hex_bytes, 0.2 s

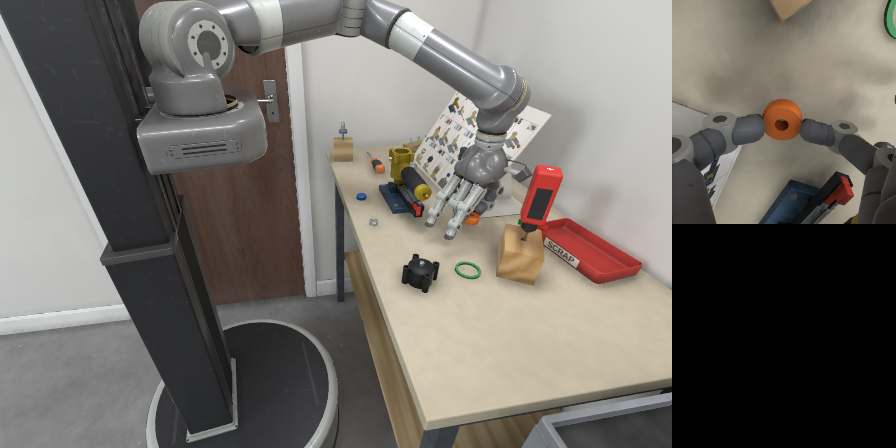R 321 425 688, -1 100 -1, -85 -1 -52, 30, tips 0 -29 159, 30 107 170, 0 24 159, -30 106 171. Base. Camera 1295, -1 54 84, 100 1 0

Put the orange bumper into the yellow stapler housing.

7BD83D65F7E77DD6B2E7280081B7E58007BB82C8007E37F08007B0827800800800
